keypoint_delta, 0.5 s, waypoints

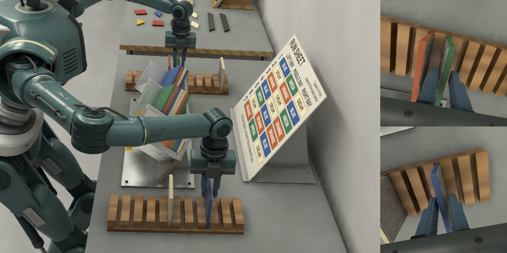R 111 886 1080, 1 100 0, 100 -1 4, 18. L 18 888 1818, 0 100 0, 100 0 4, 18. Base. Camera 982, 4 54 84, 100 -7 0

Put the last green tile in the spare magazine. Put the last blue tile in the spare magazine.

R500501500516500501483500499 L499501500485499499518499500 B500500500
